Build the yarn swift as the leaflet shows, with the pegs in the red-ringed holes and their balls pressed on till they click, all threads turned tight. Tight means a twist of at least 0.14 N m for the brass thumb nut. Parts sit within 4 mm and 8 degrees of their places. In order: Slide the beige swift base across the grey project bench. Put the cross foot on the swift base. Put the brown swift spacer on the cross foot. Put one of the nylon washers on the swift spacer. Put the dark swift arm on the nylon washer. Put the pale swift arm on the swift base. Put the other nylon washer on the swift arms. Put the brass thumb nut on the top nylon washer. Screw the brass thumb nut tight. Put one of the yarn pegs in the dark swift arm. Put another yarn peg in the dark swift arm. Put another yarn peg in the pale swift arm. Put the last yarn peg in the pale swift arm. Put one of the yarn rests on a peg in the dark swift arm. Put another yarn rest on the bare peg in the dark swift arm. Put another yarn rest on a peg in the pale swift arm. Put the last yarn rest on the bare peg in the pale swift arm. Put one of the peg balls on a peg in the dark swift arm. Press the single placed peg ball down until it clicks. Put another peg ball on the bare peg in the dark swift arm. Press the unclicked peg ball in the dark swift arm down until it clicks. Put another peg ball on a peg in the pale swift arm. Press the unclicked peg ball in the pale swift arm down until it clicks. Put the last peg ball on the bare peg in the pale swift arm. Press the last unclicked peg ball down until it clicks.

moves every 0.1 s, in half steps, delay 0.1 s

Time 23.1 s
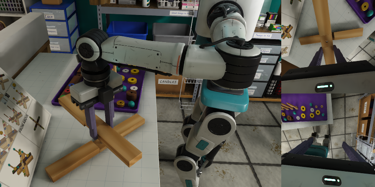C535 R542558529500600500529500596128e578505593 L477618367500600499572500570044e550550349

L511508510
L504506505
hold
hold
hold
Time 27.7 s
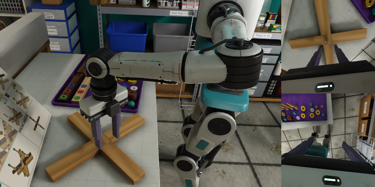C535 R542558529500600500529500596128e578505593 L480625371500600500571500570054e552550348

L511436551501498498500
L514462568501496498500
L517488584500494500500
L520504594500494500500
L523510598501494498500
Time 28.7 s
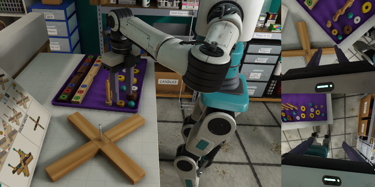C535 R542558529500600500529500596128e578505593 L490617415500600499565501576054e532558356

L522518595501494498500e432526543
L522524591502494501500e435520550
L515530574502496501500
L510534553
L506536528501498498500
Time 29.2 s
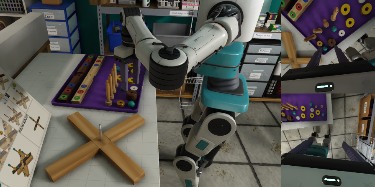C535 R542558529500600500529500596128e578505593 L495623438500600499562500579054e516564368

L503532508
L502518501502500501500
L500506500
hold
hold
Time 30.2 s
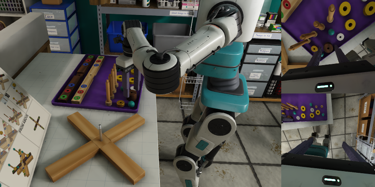C535 R542558529500600500529500596128e578505593 L496635441500600500561500579054e516569369

hold
hold
L500500500500500500460
L500500500500500500460
L500500500500500500460
L500500500500500500460
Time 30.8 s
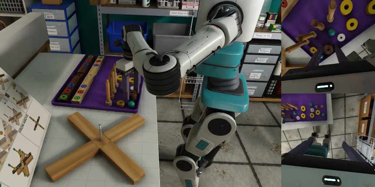C535 R542558529500600500529500596128e578505593 L496637441500600500561500579043e516569369

L500498500500498500490
L500486500500498500490
L498470495500498500490
L494454477500494500500
L489446456500486500500
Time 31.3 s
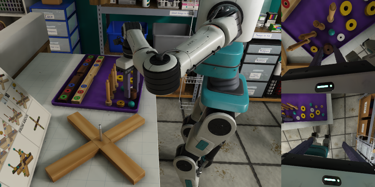C535 R542558529500600500529500596128e578505593 L496632440500600500560500580043e518567367

L485448431500476500500
L480456413500470500500
L478462405498468499500
L476466404498468499500
L476468404500468500500
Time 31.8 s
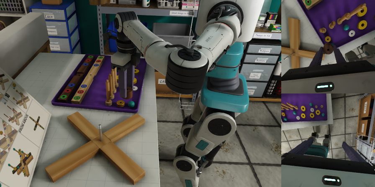C535 R542558529500600500529500596128e578505593 L491620419500600500538500592043e533558355

L476468404500468500500
L476468404498468499500
L474468403497468501500
L474472403497468501500
L478478405500468500500
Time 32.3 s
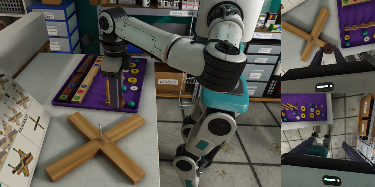C535 R542558529500600500529500596128e578505593 L484611392500600500509500600043e546552350

L482490418500472500500
L485504438497480501500
L491520466497488501500
L496526486
L498518495
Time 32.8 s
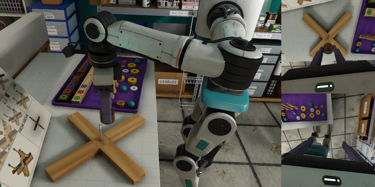C535 R542558529500600500529500596128e578505593 L480612376500600500489500599043e550551349

hold
hold
hold
hold
L486502504
L472504506
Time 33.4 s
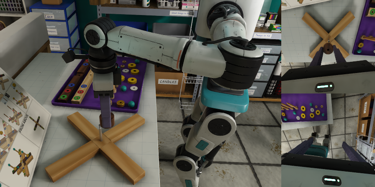C535 R542558529500600500529500596128e578505593 L479613375500600500489500599043e549551349

L470508505
L476510503499500502500
L487506502
hold
hold
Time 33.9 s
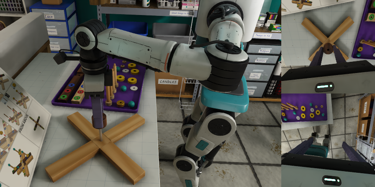C535 R542558529500600500529500596128e578505593 L474615376499600500489500599043e544553350

hold
L500502500
L500506500
L500508500
L500508500
L498508499
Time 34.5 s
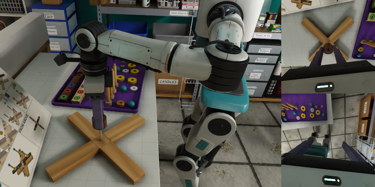C535 R542558529500600500529500596128e578505593 L474616376499600500489500599043e544553350

L498508499
L500510500
L500510500
L500508500
L500508500
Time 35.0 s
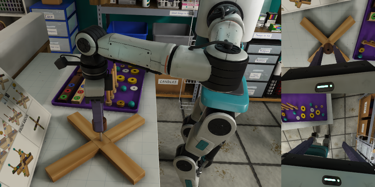C535 R542558529500600500529500596128e578505593 L473619376499600500489500599043e544553350

L500508500
hold
hold
hold
L500512500
L500528500
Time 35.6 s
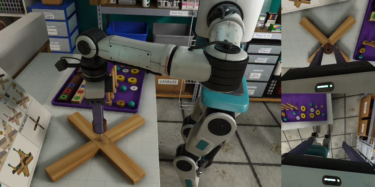C535 R542558529500600500529500596128e578505593 L473620376499600500489500599043e544553350

L500544500
L500550500
L500542500
L500530500
L500514500
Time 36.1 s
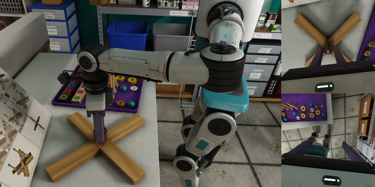C535 R542558529500600500529500596128e578505593 L474631376500600500489500599043e544554350

hold
hold
L500500500500500500511
hold
hold
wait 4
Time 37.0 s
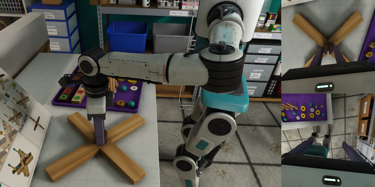C535 R542558529500600500529500596128e578505593 L473632376499600500489500599054e544554350

hold
L500496500
L500480500
L502460501
L503434508
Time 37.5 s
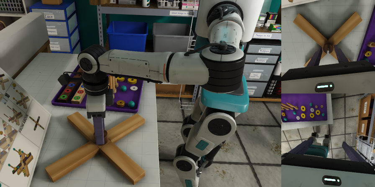C535 R542558529500600500529500596128e578505593 L474628376499600500489500599054e544553350

L504416518
L511422535
L518444557499498497500
L523476580
L528502596501498498490
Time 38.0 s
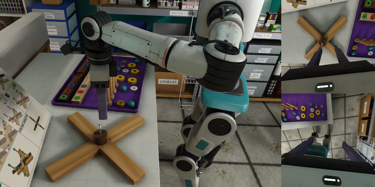C535 R542558529500600500529500596128e578505593 L477612389500600500488500599054e542554351

L530516602500496500500e468510513
L530520602e459512517
L531522604501498498500e453514520
L529522604503496499500
L529522604
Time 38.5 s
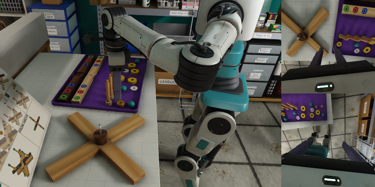C535 R542558529500600500529500596128e578504593 L485617417499600499485500599044e530558357

L532524603501498498500
L530524602501498498500e434528551
L528524601502496501500e435524559
L530526602
L530532597501498498500
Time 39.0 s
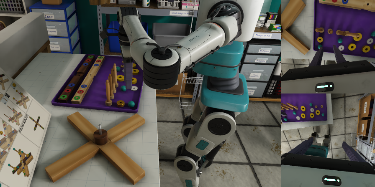C535 R542558529500600500530500596128e578505593 L494623445499600500483500598044e512566373

L524538583501498498500
L517542561
L509542534502498501500
L505536512
L502520501
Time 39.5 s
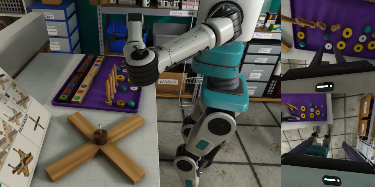C535 R542558529500600500529500596128e578505593 L498634459500600500481500598044e505574384

L500506500
hold
hold
L500510500
L500522500
L500524500
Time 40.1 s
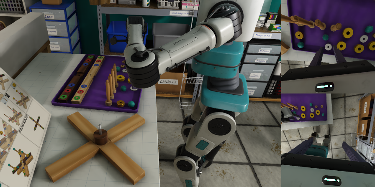C535 R542558529500600500529500596128e578505593 L498636459500600500481500598044e506575384

L499520502
L500512500
L500504500
L500500500
L500500500500500500460
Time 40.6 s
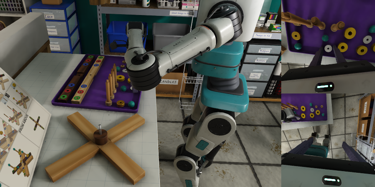C535 R542558529500600500529500596128e578505593 L498640459500600500481500598044e506576384

L500500500500500500460
L500500500500500500460
L500500500500500500468
L500498500
L500486500
L498470495
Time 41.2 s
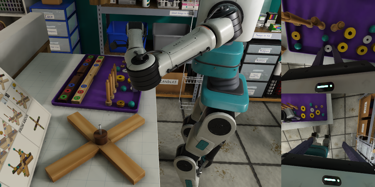C535 R542558529500600500529500596128e578505593 L498640459500600500481500598032e506576384

L493456471500494500500
L487448448500488500500
L482452423500484500500
L479460407498480499500
L475466401498478499500
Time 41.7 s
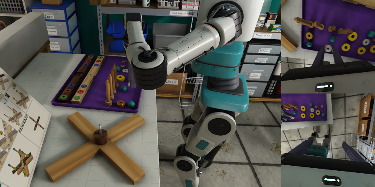C535 R542558529500600500529500596128e578505593 L495628446499600500472499596032e514567371

L475470401500478500500
L476472399500478500500
L476474399498478499500
L475474398498478499500
L475472398498478499500
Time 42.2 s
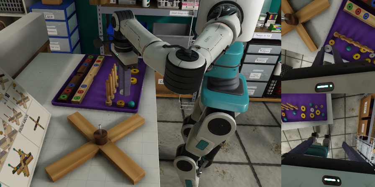C535 R542558529500600500529500596128e578505593 L488620418500600500452500588032e532558355

L475472398500478500500
L476474399499478502500
L476478399497478501500
L475482401498478499500
L478494414498482499500
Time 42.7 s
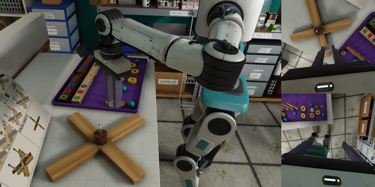C535 R542558529500600500529500596128e578505593 L481612390500600500435500576032e545552350

L485508431499486502500
L491520461499492502500
L495526484
L497520496498498499500
hold
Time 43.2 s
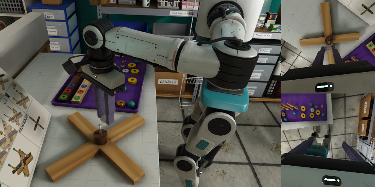C535 R542558529500600500529500596128e578505593 L478616378500600500428500570032e548551349

hold
hold
hold
L488502496503500499500
L477504492505500496500
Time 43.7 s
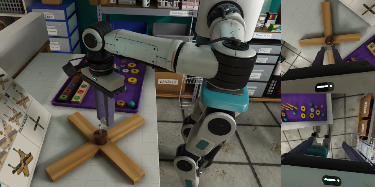C535 R542558529500600500529500596128e578505593 L477617378501600501428500569032e547551350

L477508492505500496500
L483510493
L493506496
L498502499500500500500
hold
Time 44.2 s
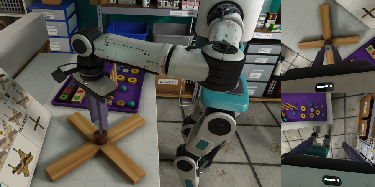C535 R542558529500600500529500596128e578505593 L474618376503600503428500569032e543553351

hold
L500502500
L500506500
L500508500
L500510500
L500510500
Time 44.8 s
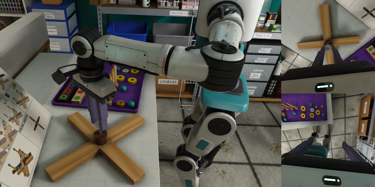C535 R542558529500600500529500596128e578505593 L473620376503600503428500569032e543553351

L500510500
L500510500
L500510500
L500510500
L500510500
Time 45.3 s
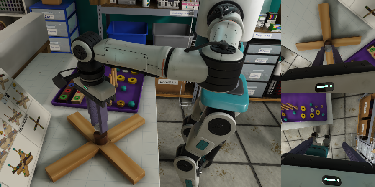C535 R542558529500600500529500596128e578505593 L473622376503600503428500569032e543553351

L500514500
L500500500
hold
hold
hold
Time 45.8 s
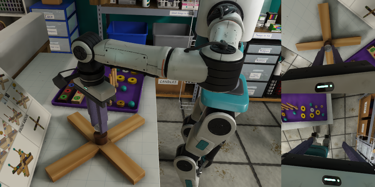C535 R542558529500600500529500596128e578505593 L473622376503600503428500569032e543554351

hold
hold
L500500500505500496500
L500500500508500493500
hold
L498502499
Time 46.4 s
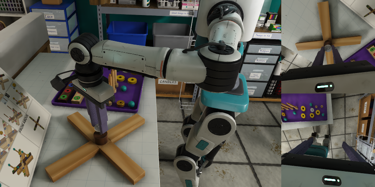C535 R542558529500600500529500596128e578505593 L473622376506600507428500569032e542554351

hold
hold
L501500498
L503500499
hold
L502502501
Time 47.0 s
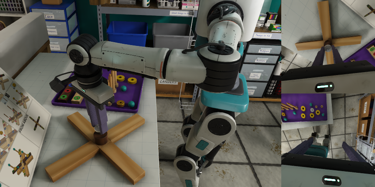C535 R542558529500600500529500596128e578505593 L474622376506600507428500569032e542554351

L501502503
hold
L499500502
L497500501
hold
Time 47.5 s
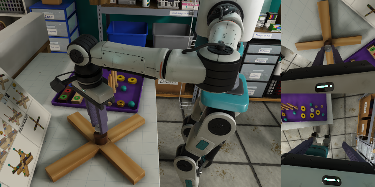C535 R542558529500600500529500596128e578505593 L474623376506600506428500569032e542554351

L498500499
hold
L500502500
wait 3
L500502500
L500506500
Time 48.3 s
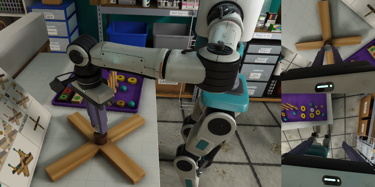C535 R542558529500600500529500596128e578505593 L473623376506600507428500569032e542554351

L500510500
L500510500
L500510500
L500510500
L500510500
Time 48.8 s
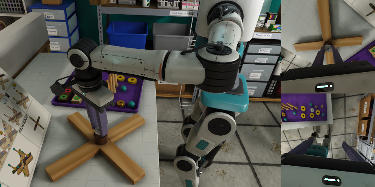C535 R542558529500600500529500596128e578505593 L474626376506600507428500569032e542554351

L500508500
L500508500
L500510500
L500508500
hold
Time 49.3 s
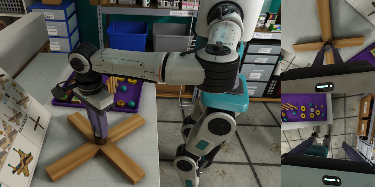C535 R542558529500600500529500596128e578505593 L473628376506600507428500569032e541555351

hold
L500502500500500500512
hold
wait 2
L500496500
L500478500
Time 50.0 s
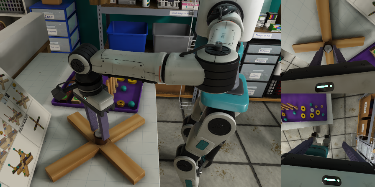C535 R542558529500600500529500596128e578505593 L473628376506600506428500569044e541555351

L499458502
L495438513500498500500
L489426530500494500500
L477436556500490500500
L471456577499486497500
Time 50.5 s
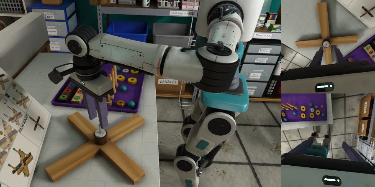C535 R542558529500600500529500596128e578505593 L472616380505600507427499568044e540555352

L466482590499484497500
L460500597500484500497
L461510599502482501500
L460514601502482501500
L461516599500482500500e436516557
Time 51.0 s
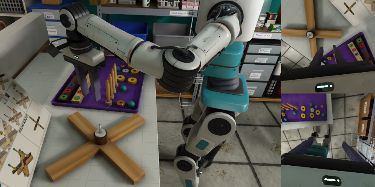C535 R542558529500600500529500596128e578505593 L463611404505600507417500556041e523561362

L461516599500482500500e442510558
L459514598499482502500e443512565
L461516599501484503500
L461516599501484503500
L459514598500482500500
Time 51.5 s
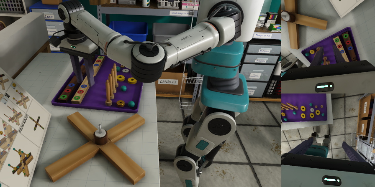C535 R542558529500600500529500596128e578505593 L451616434504600508408500540041e504566384

L459514598500482500500
L461516599501482503500
L461518599501482503500
L459520598501482503500
L460522597501482503500
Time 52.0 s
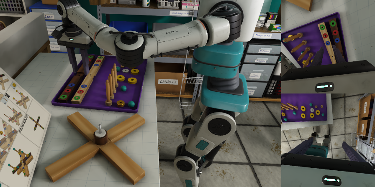C535 R542558529500600500529500596128e578505593 L441620461503600508403501524041e494567410

L462526593500484500500
L468532578500486500500
L476536558501490503500
L486538531
L493534510501498503500
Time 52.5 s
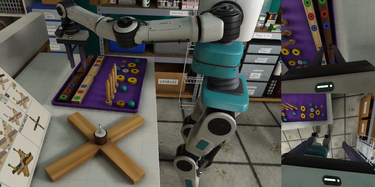C535 R542558529500600500529500596128e578505593 L433628482502600508401501511041e493566433

L497522501
hold
hold
hold
L500514500
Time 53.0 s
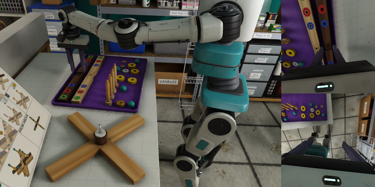C535 R542558529500600500529500596128e578505593 L432632482501600509401500511041e493567433

L500530500
L500536500
L500532500
L502520501
hold
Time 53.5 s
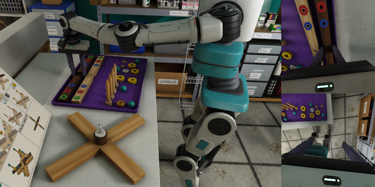C535 R542558529500600500529500596128e578505593 L432639482501600509401500511041e494570434

hold
L498500499500500500460
hold
hold
hold
